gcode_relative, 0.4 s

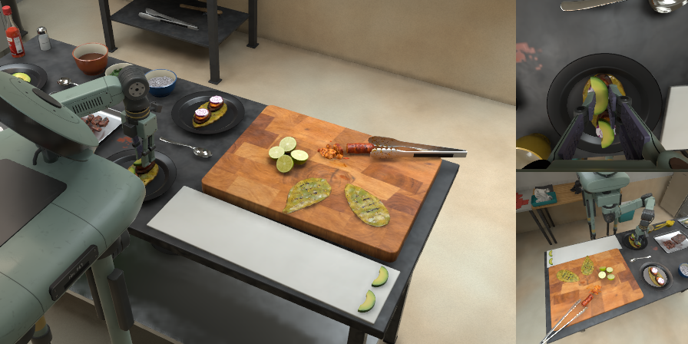R 582 137 54, 0 0 -100, -10 -99 0, 20. Base. Camera -512 -810 1228, 67 36 -66, 48 -88 1

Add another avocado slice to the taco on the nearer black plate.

G91 G1 X-0.2 Y-0.4 Z0.6 A0.0 B0.0 C0.0 S29.5
